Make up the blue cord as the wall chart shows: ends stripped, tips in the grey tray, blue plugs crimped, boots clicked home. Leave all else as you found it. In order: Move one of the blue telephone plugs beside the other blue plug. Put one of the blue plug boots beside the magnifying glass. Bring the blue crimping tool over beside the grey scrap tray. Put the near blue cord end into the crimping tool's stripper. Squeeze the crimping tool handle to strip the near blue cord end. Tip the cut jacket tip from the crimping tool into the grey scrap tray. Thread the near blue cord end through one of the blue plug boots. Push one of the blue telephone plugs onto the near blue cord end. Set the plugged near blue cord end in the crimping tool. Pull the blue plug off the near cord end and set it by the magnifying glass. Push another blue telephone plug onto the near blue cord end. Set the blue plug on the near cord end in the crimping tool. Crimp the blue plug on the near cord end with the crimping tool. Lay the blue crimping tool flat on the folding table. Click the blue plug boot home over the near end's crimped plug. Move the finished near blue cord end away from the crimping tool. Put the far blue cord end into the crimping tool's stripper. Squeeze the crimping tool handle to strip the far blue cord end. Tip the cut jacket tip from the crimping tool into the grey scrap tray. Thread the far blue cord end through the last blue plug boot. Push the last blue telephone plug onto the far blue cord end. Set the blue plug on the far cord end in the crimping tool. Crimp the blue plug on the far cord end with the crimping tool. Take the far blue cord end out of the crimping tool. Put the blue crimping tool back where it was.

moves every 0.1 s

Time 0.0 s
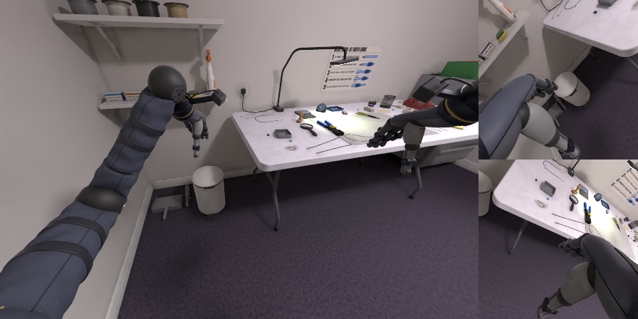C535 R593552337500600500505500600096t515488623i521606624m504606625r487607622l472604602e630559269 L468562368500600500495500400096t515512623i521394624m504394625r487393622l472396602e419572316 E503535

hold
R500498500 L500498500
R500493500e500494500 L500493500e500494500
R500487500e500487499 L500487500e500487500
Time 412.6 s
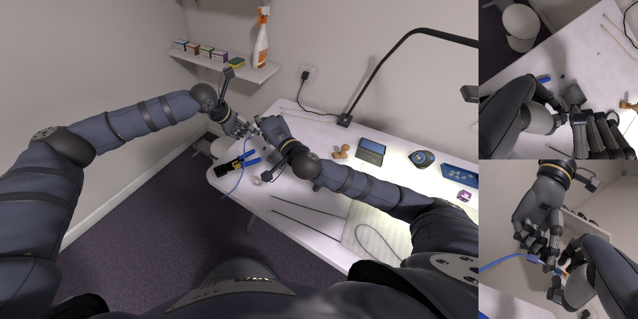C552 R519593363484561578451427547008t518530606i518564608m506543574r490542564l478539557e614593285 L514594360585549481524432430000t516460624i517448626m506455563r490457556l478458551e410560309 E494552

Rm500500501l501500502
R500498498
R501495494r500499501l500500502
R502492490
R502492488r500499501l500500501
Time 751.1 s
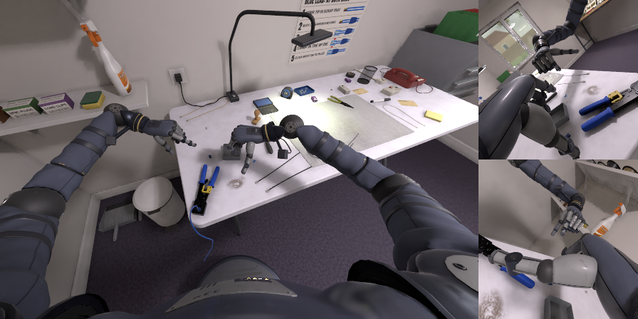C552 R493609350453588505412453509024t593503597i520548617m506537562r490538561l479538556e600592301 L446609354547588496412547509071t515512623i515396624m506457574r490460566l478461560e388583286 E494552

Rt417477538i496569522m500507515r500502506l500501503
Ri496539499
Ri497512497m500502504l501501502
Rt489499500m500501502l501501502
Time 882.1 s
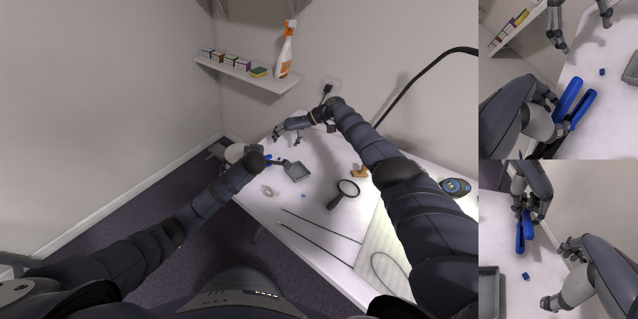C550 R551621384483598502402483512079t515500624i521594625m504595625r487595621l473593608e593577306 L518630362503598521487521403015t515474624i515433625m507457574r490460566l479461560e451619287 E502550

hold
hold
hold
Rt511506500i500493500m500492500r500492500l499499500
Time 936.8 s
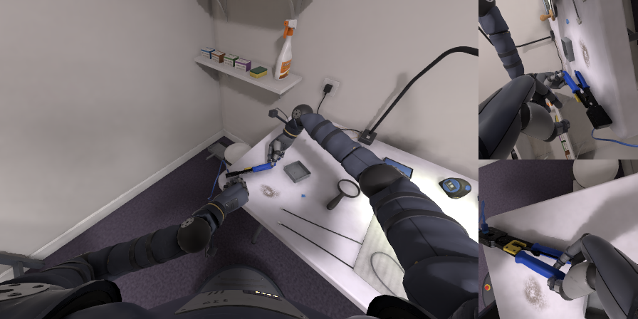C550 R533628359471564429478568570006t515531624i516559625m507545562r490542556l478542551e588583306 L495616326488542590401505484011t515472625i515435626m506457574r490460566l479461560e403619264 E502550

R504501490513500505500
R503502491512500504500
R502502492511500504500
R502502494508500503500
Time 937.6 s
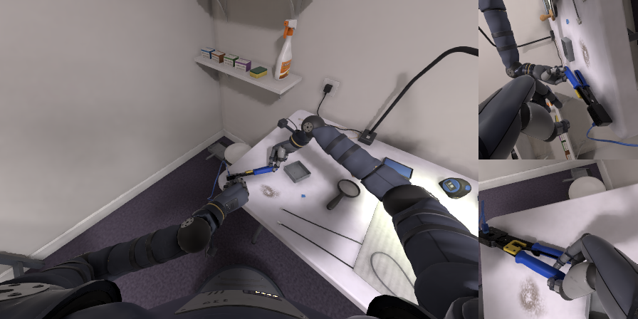C550 R534630355466575443474551582005t515531624i516559625m507545562r490542556l478542551e601588295 L495616326488542590401505484011t515472625i515435626m506457574r490460566l479461560e403619264 E502550

hold
hold
Rt501512496i501489496r500501500
hold
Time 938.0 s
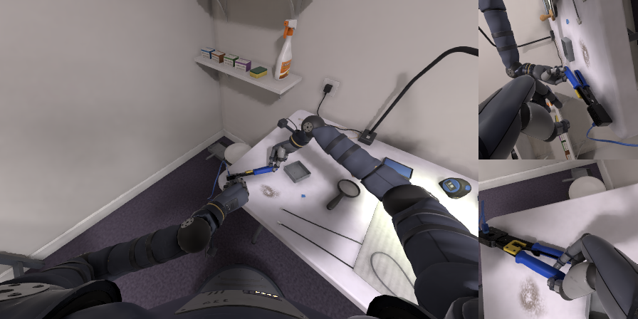C550 R534630355466575443474551582005t515531624i516559625m507545562r490543556l478542551e601588295 L495616326488542590401505484011t515472625i515435626m506457574r490460566l479461560e403619264 E502550

hold
hold
hold
hold
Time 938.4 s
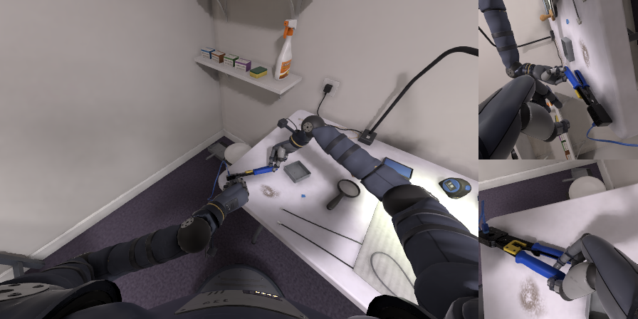C550 R534630355466575443474551582005t515531624i516559625m507545562r490543556l478542551e601588295 L495616326488542590401505484011t515472625i515435626m506457574r490460566l479461560e403619264 E502550

hold
hold
hold
hold
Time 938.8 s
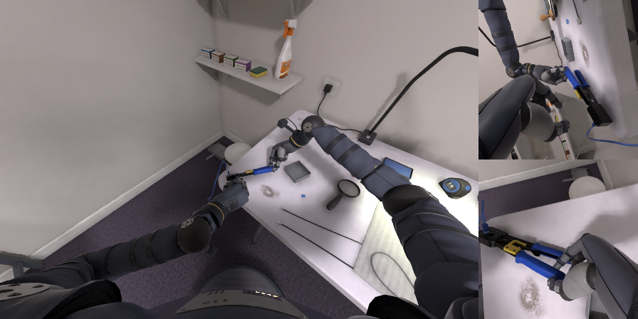C550 R534630355466575443474551582005t515531624i516559625m507545562r490543556l478542551e601588295 L495616326488542590401505484011t515472625i515435626m506457574r490460566l479461560e403619264 E502550

hold
hold
hold
hold
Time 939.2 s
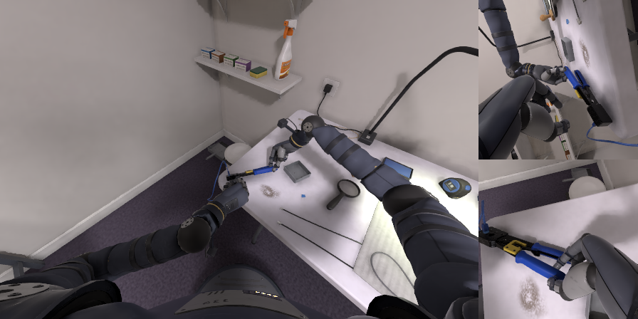C550 R534630355466575443474551582005t515531624i516559625m507545562r490543556l478542551e601588295 L495616326488542590401505484011t515472625i515435626m506457574r490460566l479461560e403619264 E502550

hold
hold
R501501497504499501500
R502502494508499503500
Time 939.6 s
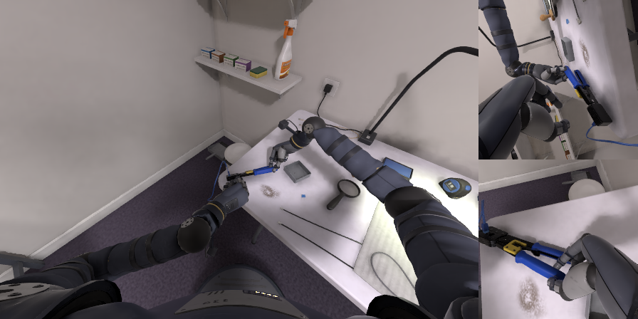C550 R535631355465577446473547584005t515531624i516559625m507545562r490543556l478542551e602588294 L495616326488542590401505484011t515472625i515435626m506457574r490460566l479461560e403619263 E502550

R503504492511500504500
R503505491514500505500
R503506491515500505500
R503507491515500505500
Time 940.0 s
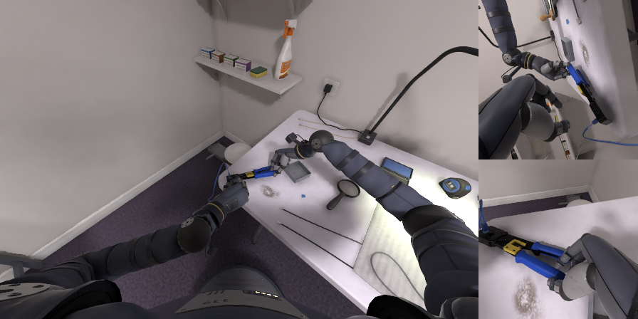C550 R536633352460584463470527592005t515531624i516559625m507545562r490543556l478542551e610592284 L495616326488542590401505484011t515472625i515435626m506457574r490460566l479461560e403619264 E502550

R503507491515500505500t501513496i501490497
R503507492515500505500
R502508493514500505500
R502508494513500505500
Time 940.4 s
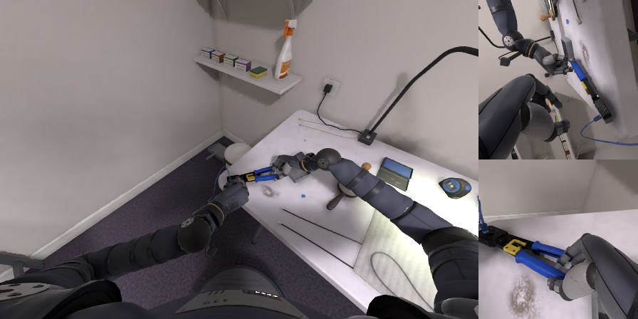C550 R536637349453587482469503595005t515531624i516559625m507545562r490543556l478542551e616595273 L495616326488542590401505484011t515472625i515435626m506457574r490460566l479461560e403619264 E502550

R501507495511500504500
R501506496509500503500
R501505497507500502500
R501504498506500502500
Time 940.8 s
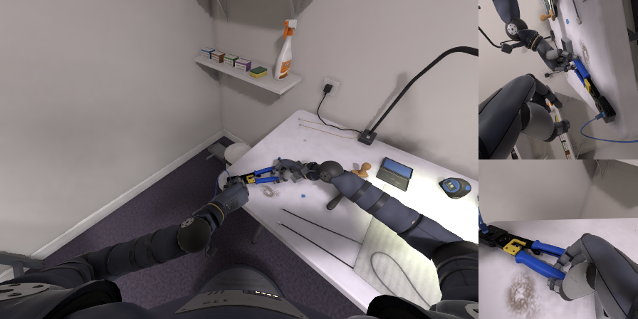C550 R537639348450586493469489595005t515531624i516559625m507545562r490543556l478542551e618597266 L495616326488542590401505484011t515472625i515435626m506457574r490460566l479461560e403619264 E502550

R500502499504500502500
R500502499502500501500
R500501499501500500500
hold
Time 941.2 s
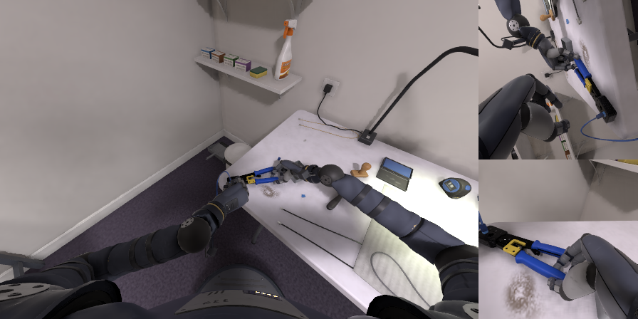C550 R537640348449586496470486594005t515532624i516559625m507545562r490543556l478542551e618597264 L495616326488542590401505484011t515472625i515435626m506457574r490460566l479461560e403619264 E502550

hold
Rt502512496i502491497
Rt501506499i501496499
Rt500499500i499500500
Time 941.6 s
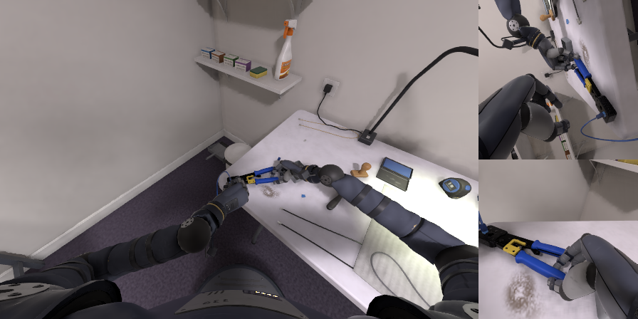C550 R537640348449586496470486594005t516531624i516560625m507545562r490543556l478542551e618597264 L495616326488542590401505484011t515472625i515435626m506457574r490460566l479461560e403619264 E502550

Rt500498500i500501500
Rt500497500i500502500
Rt500496500i500503500
Rt499493500i499508500m500499503r500499502l500499502
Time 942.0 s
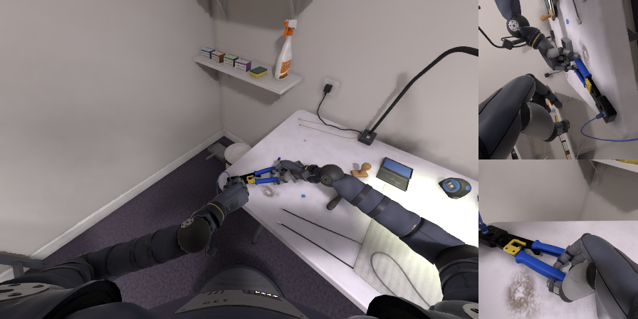C550 R537640348449586496470486594010t516528624i516563625m507545563r490543556l478542551e618597264 L495616326488542590401505484011t515472625i515435626m506457574r490460566l479461560e403619264 E502550

Rt499493500m500499504r500497504l500499503
Rt499493500m500499508r500497505l501498506
Rt499494501m500499507r500499506l500499504
Rl500500502
